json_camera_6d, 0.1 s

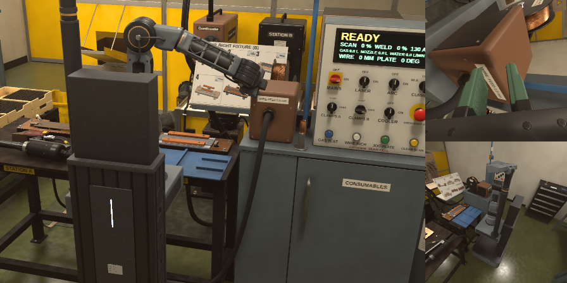R 149 -189 1747, 25 13 96, 32 -95 4, 28. Base. Camera 870, 2 -93 -37
{"arm": {"position": [0.149, -0.189, 1.747], "rotation": [-0.915, -0.297, 0.273, 0.320, -0.946, 0.044], "gripper": 0.028}, "base": [0.000, 0.000, 0.000]}

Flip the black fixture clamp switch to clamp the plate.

{"arm": {"position": [0.212, -0.177, 1.721], "rotation": [-0.906, -0.273, 0.323, 0.270, -0.961, -0.054], "gripper": 0.028}, "base": [0.000, 0.000, 0.000]}
